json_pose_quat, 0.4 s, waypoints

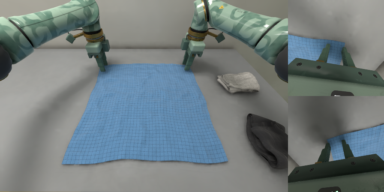R 725 -195 162, 0 2 -100, -100 1 1, 35. L 719 184 161, 0 0 -100, 100 -1 0, 36. Base. Head 0 50. Camera 267 0 485, 64 0 -77, 0 -100 0
{"right": {"position": [0.725, -0.195, 0.162], "rotation": [0.007, -0.702, 0.712, 0.011], "gripper": 0.035}, "left": {"position": [0.719, 0.184, 0.161], "rotation": [0.001, 0.712, 0.702, -0.002], "gripper": 0.036}, "base": [0.000, 0.000, 0.000], "head": [-0.001, 0.873]}

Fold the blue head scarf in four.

{"right": {"position": [0.725, -0.195, 0.156]}, "left": {"position": [0.719, 0.184, 0.155]}}
